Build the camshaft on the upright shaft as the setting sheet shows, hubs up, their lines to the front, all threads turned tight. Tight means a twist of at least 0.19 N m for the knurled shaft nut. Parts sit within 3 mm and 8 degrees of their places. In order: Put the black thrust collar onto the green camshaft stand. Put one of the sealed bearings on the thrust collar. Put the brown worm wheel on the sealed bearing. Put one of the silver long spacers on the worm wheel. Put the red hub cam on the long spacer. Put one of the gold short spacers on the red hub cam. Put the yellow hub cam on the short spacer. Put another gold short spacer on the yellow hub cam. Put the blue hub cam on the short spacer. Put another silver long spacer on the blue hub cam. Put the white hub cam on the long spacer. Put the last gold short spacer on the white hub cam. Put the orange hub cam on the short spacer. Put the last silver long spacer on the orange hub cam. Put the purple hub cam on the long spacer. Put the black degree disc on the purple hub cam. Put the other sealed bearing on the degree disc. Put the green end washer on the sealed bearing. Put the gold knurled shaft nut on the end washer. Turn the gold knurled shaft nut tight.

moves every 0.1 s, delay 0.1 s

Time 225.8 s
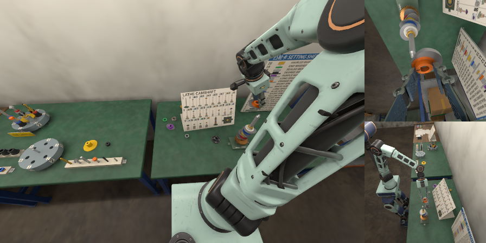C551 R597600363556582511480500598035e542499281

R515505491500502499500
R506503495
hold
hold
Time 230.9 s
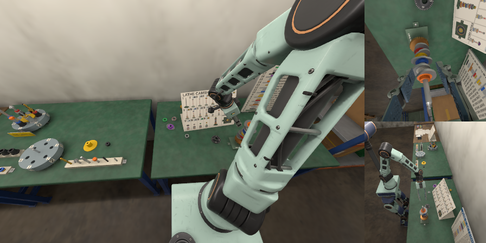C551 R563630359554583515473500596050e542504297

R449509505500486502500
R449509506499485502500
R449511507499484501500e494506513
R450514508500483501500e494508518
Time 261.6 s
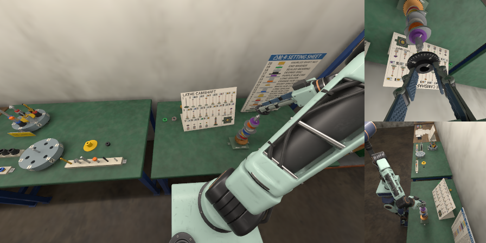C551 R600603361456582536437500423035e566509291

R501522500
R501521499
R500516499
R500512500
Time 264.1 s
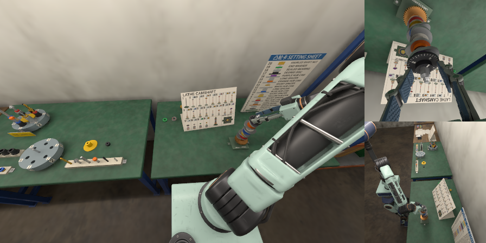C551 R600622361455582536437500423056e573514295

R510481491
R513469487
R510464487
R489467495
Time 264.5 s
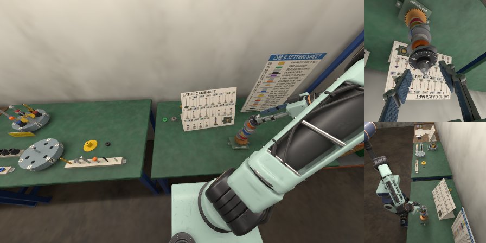C551 R605611356456582537436500423062e570511291

R467474504
R452486511499500499500
R448497514499502499500
R449505516499505500500
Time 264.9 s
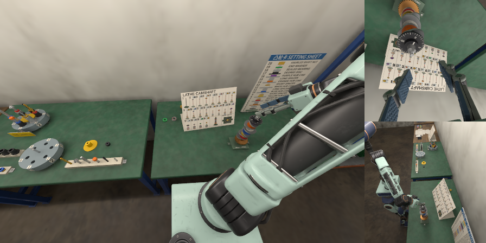C551 R590604359457583536436500423062e557504286

R451509517499509500500
R451512518500512499500
R451514517500514499500
R452516517499515499500
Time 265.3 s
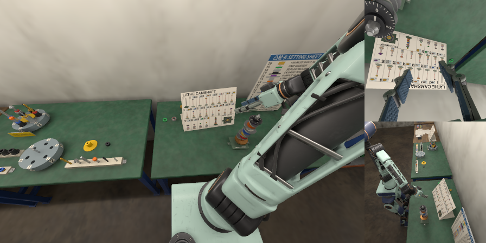C551 R565609367465583543423500436062e546500282

R453517518499516500500
R452519519500517500500
R453520518500517500500
R454521518500518500500
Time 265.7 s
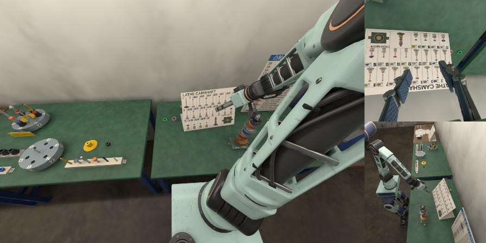C551 R547617374475584548411500454062e539498281

R456522518500519500500
R457522517500519500500
R456523517500518500500
R457523519501518500500
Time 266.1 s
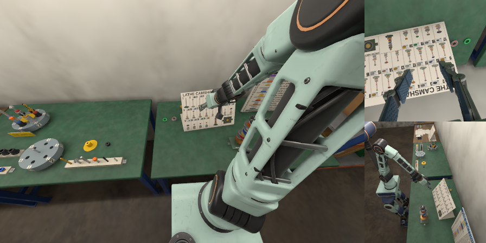C551 R526628382491584553401500484062e535500290

R458523520501518500500e478514536
R457525519501519500500
R456526519501519500500
R458527519502518500500
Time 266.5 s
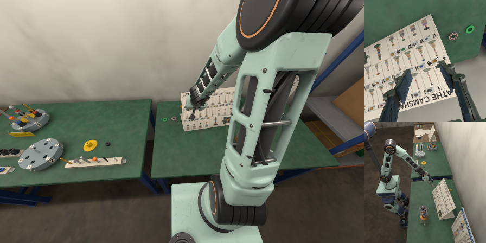C551 R508639389507584554401500513062e524508307

R460528519502517500500
R459529520502517500500
R460530521502516500500
R461532521501515500500
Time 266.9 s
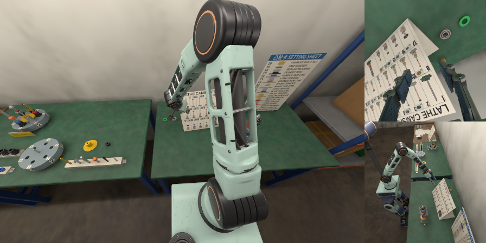C551 R490652398522583552407500538062e511523324

R464534521501514500500
R468537521502512500500
R472538522502510500500
R481537521
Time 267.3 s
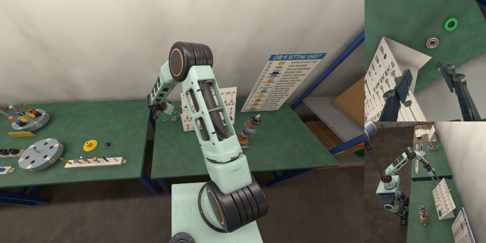C551 R476667406532582547417501556062e498544335

R490533519501501501500
R498524514
R501516510
R501508506
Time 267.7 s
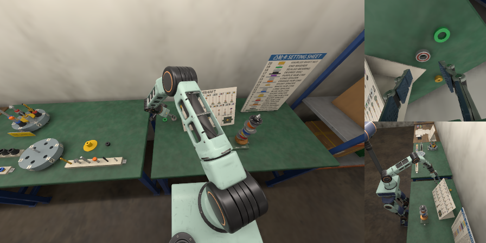C551 R473678411533582546418501557062e494557339

hold
hold
hold
R503506502
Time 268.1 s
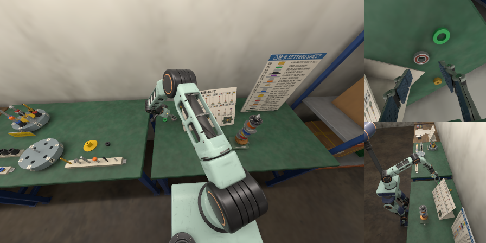C551 R473679412532582547417500556062e494557340

R506513504
R509520506
R509523508
R508521507
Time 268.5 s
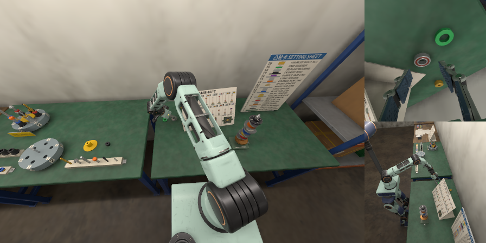C551 R476687415532582547417500556062e495563342

R505515506
R503508504
R502505502
hold
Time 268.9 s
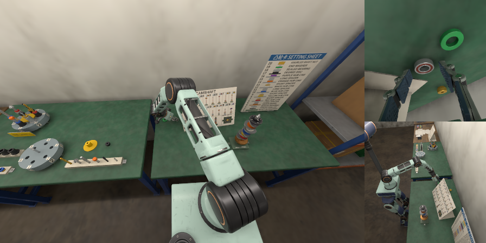C551 R478692417532582547417500556062e495567343

hold
hold
R499500500500500500460
R499500500500500500460
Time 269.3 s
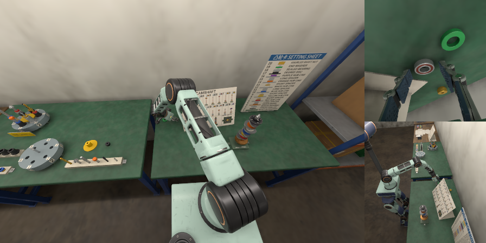C551 R478692417532582547417500556062e495567343

R500501500500500500460
R500501500500500500460
R500500500500500500460
hold
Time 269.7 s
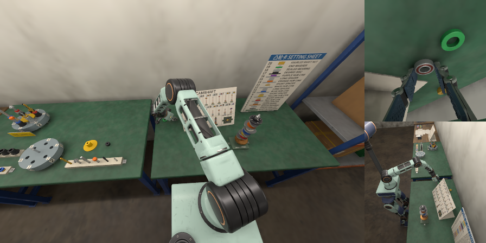C551 R478692417532582547417500556040e495567343

hold
hold
R500492500
R500483500
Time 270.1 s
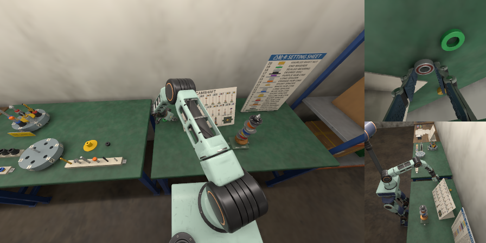C551 R478690417532582547417500556040e495566343

R500471498500499500500
R500463495500497500500
R500456487500494500500
R500453479500491499500
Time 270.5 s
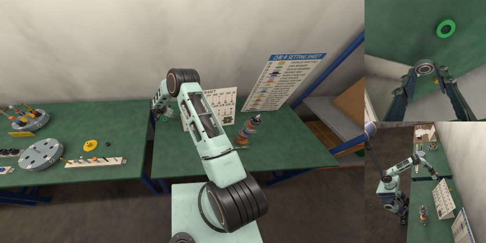C551 R478676414529582549414499552040e499552339

R501455472499489499500
R503458468499488500500
R508461465499487500500
R514463464498487500500
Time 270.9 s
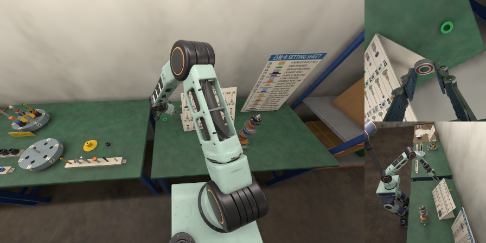C551 R480655399518582554405499533040e505529328

R521465467498486500500
R527466470498485500500
R535468475499485499500
R540470482499485499500
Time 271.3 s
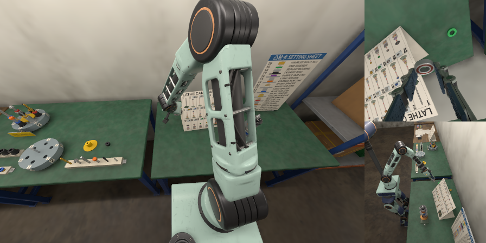C551 R493641387506583556401500511040e517512311

R544472488499485500500
R547474493499485500500
R548476497499485499500
R549477499499485499500
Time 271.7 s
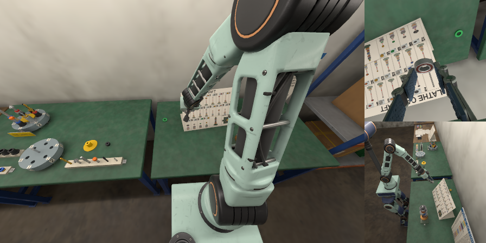C551 R510630384494583555400500490040e529502295

R549478500499487500500
R549478501500488500500
R549478502500489500500
R549479501500490500500
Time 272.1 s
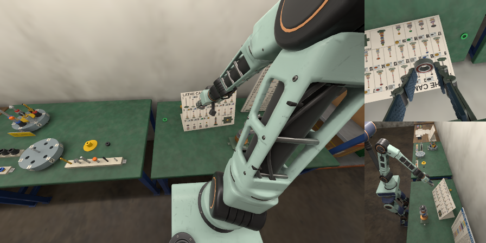C551 R534619385482583552405499469040e535500287

R549479499501494499500
R550479497501497499500
R549479494
R550480492500500500500
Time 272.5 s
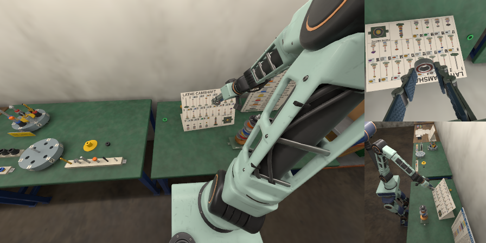C551 R553611383480583552406500465040e539499283

R549482487
R548484483501500501500
R546486478
R545489475
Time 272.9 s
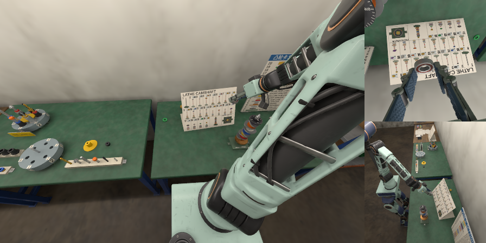C551 R576603375479582553407500464040e543499281

R544494472
R543499470
R538504473
R533506478
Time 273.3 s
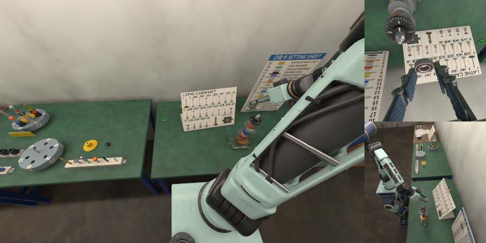C551 R594603363479582554407500464040e548500281

R524507485
R515506491
R507504496
R502501499
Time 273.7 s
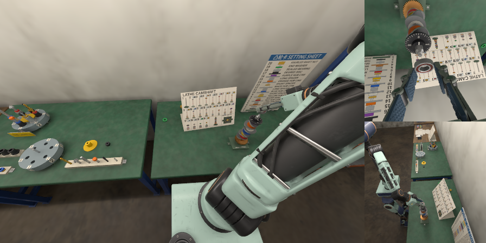C551 R600605360479582553407500464040e552501282

hold
hold
R501506500503500500500
R502513500505500501500
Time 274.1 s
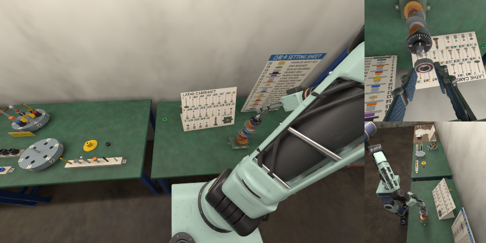C551 R600606360480581554407500464040e552501282

R502516500
R500515500
R499514501
R499512500
